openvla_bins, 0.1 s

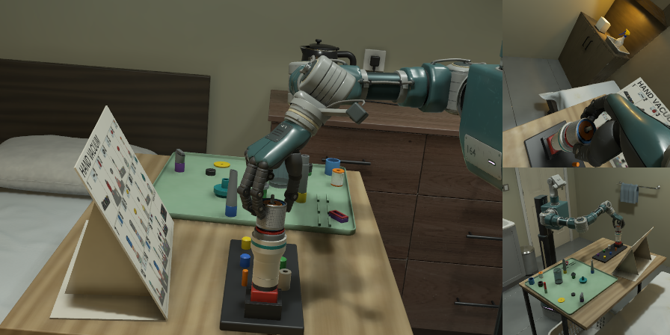R 33 64 1145, -6 95 30, -84 11 -54, 41, tips 15 17 124, 24 73 126, 6 73 125, -10 42 56, -22 42 51. Base. Camera 615, 7 -95 -31

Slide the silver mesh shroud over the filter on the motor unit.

128 128 128 128 128 128 69 128 128 128 128 128 128 128 128 128 128 128 128 128 128 128 128 128 128
